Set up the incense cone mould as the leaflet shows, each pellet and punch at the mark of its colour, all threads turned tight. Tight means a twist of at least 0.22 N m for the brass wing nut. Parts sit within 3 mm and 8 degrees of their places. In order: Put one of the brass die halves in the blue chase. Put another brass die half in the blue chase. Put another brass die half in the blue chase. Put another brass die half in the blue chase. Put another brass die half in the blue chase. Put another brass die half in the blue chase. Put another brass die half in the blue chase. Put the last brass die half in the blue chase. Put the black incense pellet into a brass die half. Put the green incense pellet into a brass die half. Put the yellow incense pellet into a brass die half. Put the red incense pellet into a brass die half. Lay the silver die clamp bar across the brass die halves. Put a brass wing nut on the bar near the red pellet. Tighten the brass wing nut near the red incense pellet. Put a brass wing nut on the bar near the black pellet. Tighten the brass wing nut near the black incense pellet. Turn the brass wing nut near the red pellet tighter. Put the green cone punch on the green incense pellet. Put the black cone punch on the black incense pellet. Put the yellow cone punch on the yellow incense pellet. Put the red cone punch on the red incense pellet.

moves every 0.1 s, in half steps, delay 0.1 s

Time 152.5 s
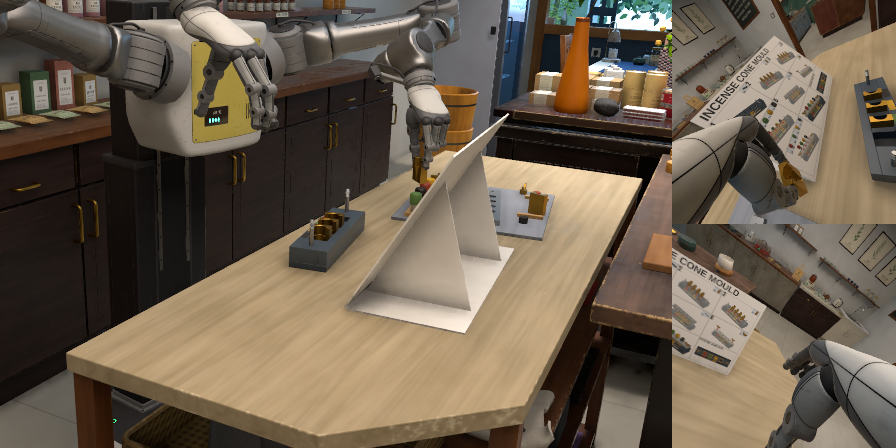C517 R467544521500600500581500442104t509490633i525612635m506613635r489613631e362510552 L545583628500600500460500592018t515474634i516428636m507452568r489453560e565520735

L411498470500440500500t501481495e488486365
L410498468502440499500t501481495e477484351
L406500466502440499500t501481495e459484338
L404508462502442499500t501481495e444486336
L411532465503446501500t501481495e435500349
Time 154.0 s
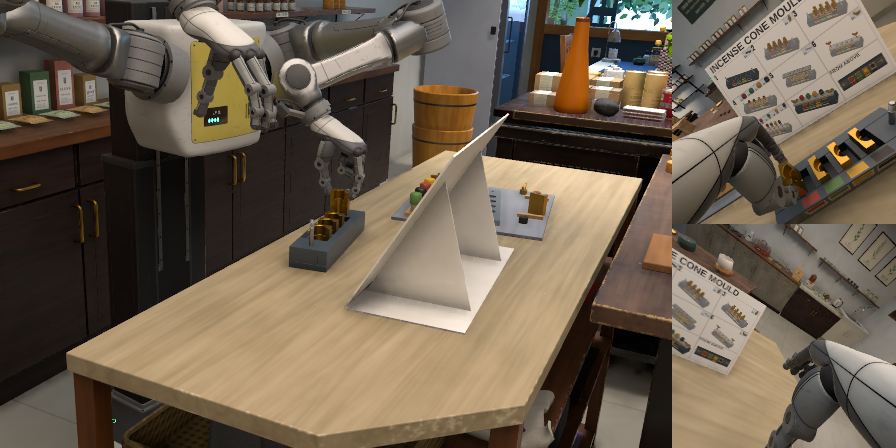C517 R466544520500600500581500442104t509490633i525612635m506613635r489613631e362510552 L507597613500600500404500529018t514474634i516428636m507452568r489453560e548520674

Lt500481495
Lt500481495
Lt500481495
L501500504499500498500t500481495
L503504508498500497500t500481495
L503508508t500481495
L501508504499500498500t500481495
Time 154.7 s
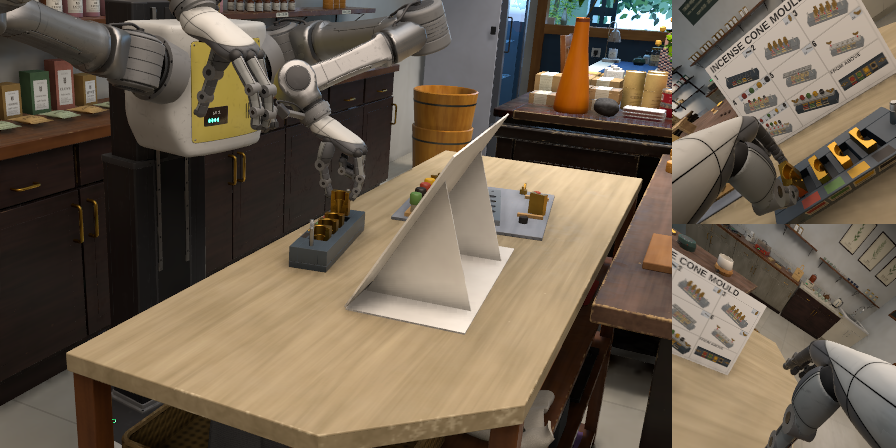C517 R467544520500600500581500442104t509490633i525612635m506613635r489613631e362510552 L508597613501600499404501529018t514474634i516428636m507452568r489453560e548520674

L499510503t500481495
L498510504t500481495
L498510504t500481495
L499508503t500481495
L501508504t500481495
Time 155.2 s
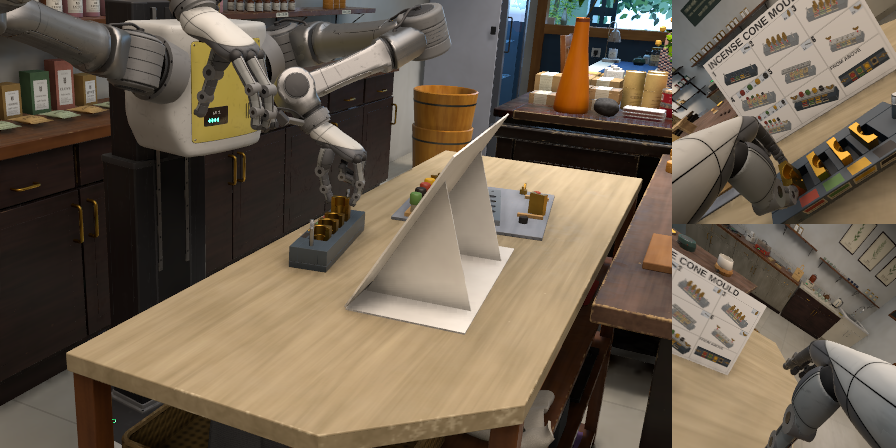C517 R467544520500600500581500442104t509490633i525612635m506613635r489613631e362510552 L508601613502600499404502529018t514474634i516428636m507452568r489453560e548523674

L501510504t500481495
L499510506t500481495
L498510504t500481495
L499508503t500481495
L499508503t500481495
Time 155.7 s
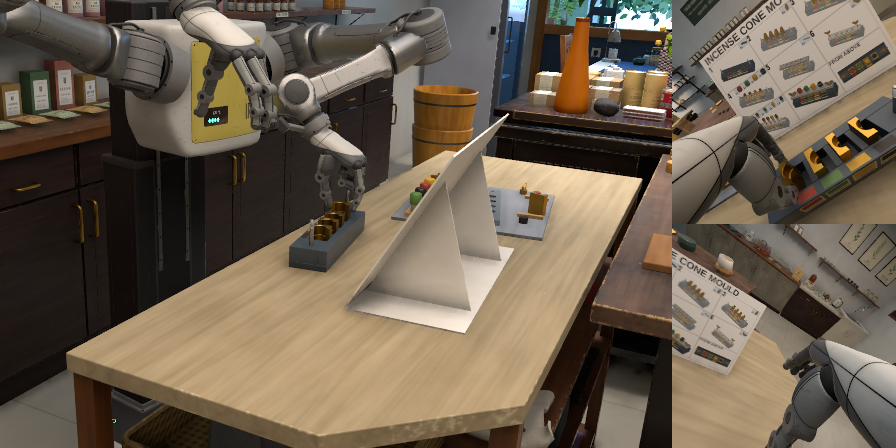C517 R467544521500600500581500442104t509490633i525612635m506613635r489613631e362510552 L508604614502600499404502528018t515474634i516428636m507452568r489453560e549525673

L501508504t500481495
L501506504t500481495
Lt500481495
Lt500481495
Lt500481495
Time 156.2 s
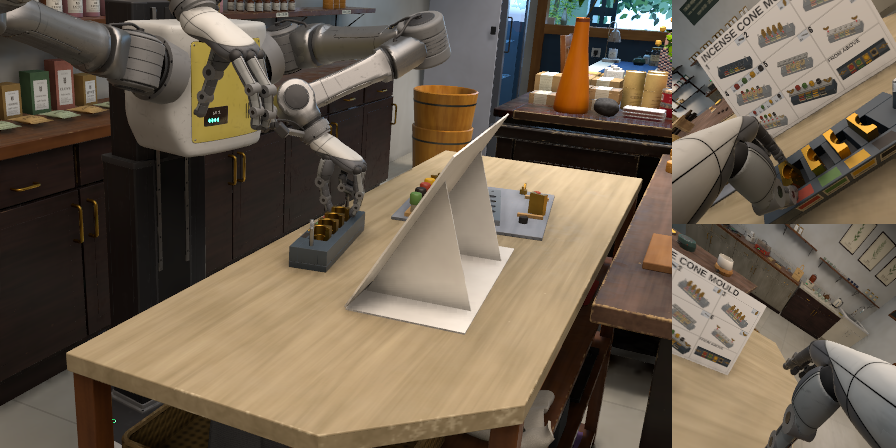C517 R466544520500600500581500442104t509490633i525612635m506613635r489613631e362510552 L508606614502600499404502529018t515474634i516428636m507452568r489453560e549527673

L499500503t500484496i503516495
Lt500493499i501507499
Lt500501500i499500500
Li499500500
Lt500501500i500500499
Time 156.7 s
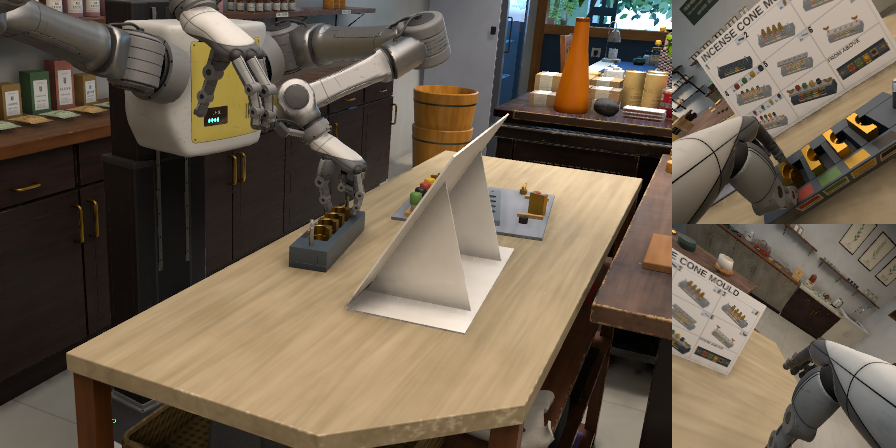C517 R466544521500600500581500442104t509490633i525612635m506613635r489613631e362510552 L508606614502600499404502529020t514476634i516426636m507452568r489453560e549527673

Lt500501500i501500500
Lt500502500i501498500
Lt499506500i500493500m500501502r500501502
Lt499505500i500492500m500501506r500503506
Lt500502500i500495500m500502508r500503507
L499496503t500499500m500501508r500502507
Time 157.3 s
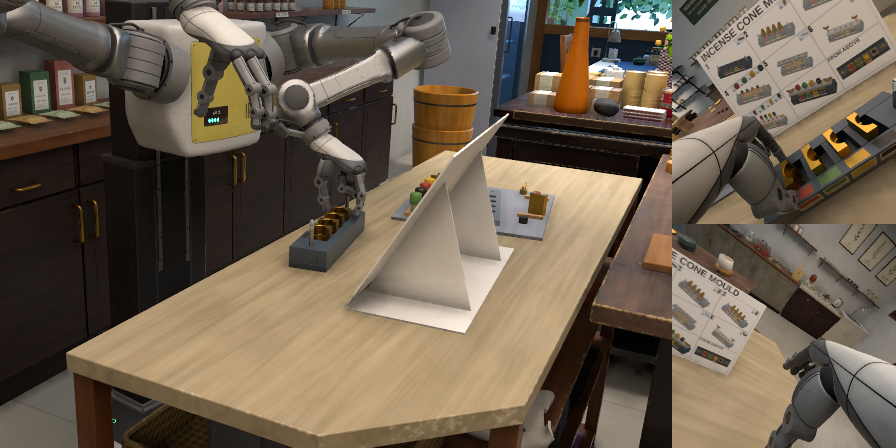C517 R467544521500600500581500442104t509490633i525612635m506613635r489613631e362510552 L508606614502600499404502529028t513481634i516420636m507453571r489455563e549527673

L501478504m500500506r500501505
L503454505
L526434514500504500500r500500502e512448537
L555424526500508500500
L589440542500510500500
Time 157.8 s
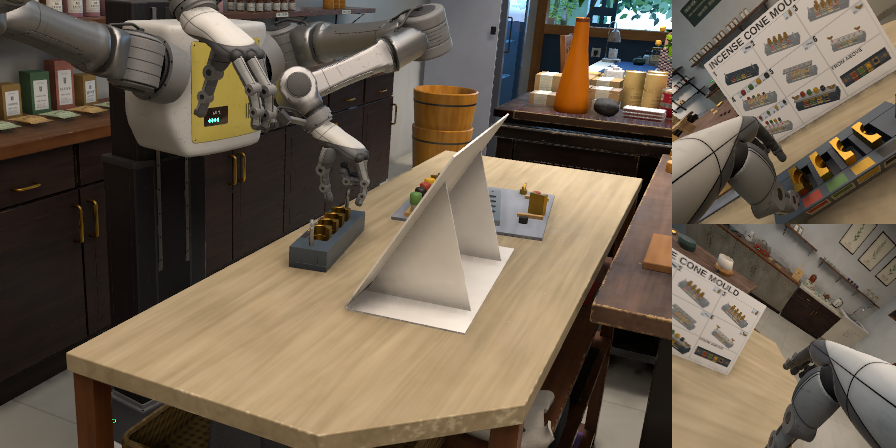C517 R466544520500600500581500442104t509490633i525612635m506613635r489613631e362510552 L510598615502600499404502530028t514480634i516418636m507453579r489457570e550521677

L612466551500512500500
L624486555501514502500m500500501
L626494554501514502500e540506639
L624498555500514500500e527502637
L623500556499516498500e516506631
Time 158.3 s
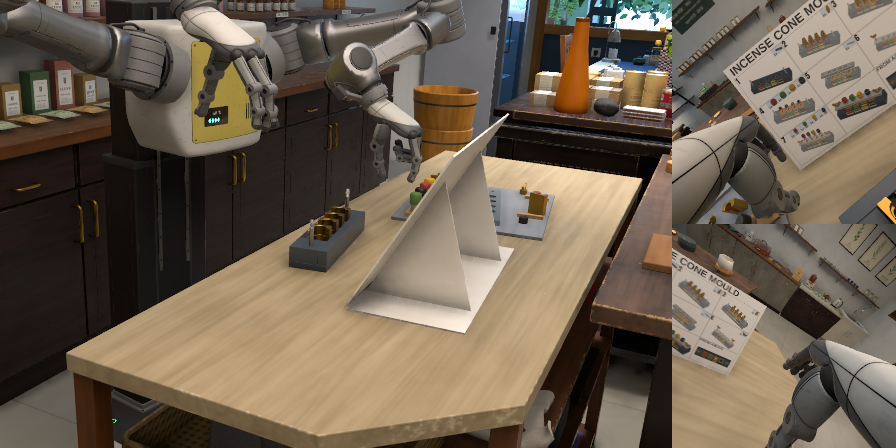C517 R467544521500600500581500442104t509490633i525612635m506613635r489613631e362510552 L538590626500600500408501540028t514480634i516418636m507453580r489457571e562516710

L624500558500516500500e507510624
L625498557498516501500e498506614
L625500557498516501500
L624498555499516498500
L624498555499514498500
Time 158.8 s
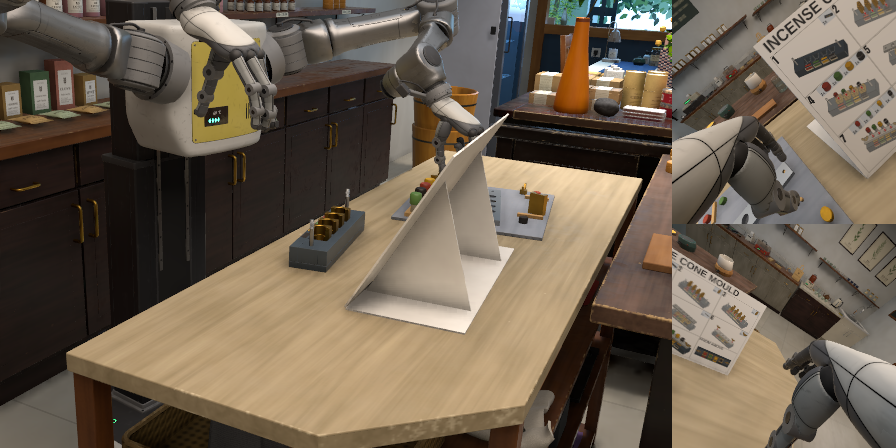C517 R467544521500600500581500442104t509490633i525612635m506613635r489613631e362510552 L571590641500600500415500553028t514480634i516418636m507453580r489457571e563517741

L624498555500514500500
L624500555498514501500e490502540
L623498554498512501500e491496527
L616508551499510498500e498504511
L603522545499508498500e505516497
